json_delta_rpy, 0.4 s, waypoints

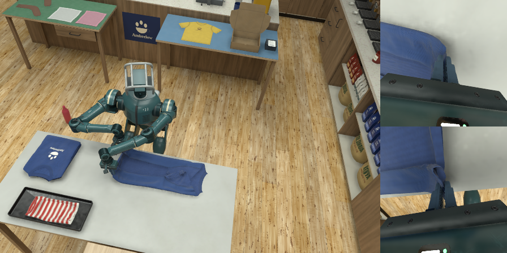R 319 -47 865, 0 18 -98, 0 -98 -18, 7. L 537 -57 866, 1 16 -99, 1 -99 -16, 4. Base. Camera 1533 531 2618, -66 -6 -75, -18 98 7

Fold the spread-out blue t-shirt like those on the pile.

{"right": {"position": {"x": 0.6, "y": 4.0, "z": 4.7}, "rotation": {"roll": -0.6, "pitch": 0.4, "yaw": 0.0}}, "left": {"position": {"x": 0.0, "y": 3.6, "z": 3.6}, "rotation": {"roll": -0.3, "pitch": 0.2, "yaw": 0.0}, "grip": 0.00}}
